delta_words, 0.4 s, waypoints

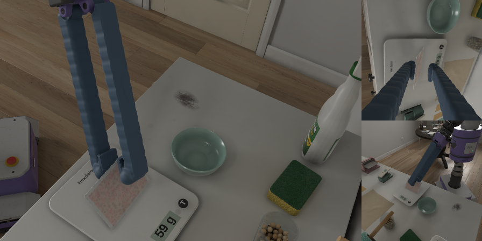R -55 528 370, 23 81 -53, 75 -50 -44, 36. Camera 617, 7 74 67, 100 -9 0

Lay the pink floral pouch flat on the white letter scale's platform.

R left 7 down 6 away 4 tipaway 0
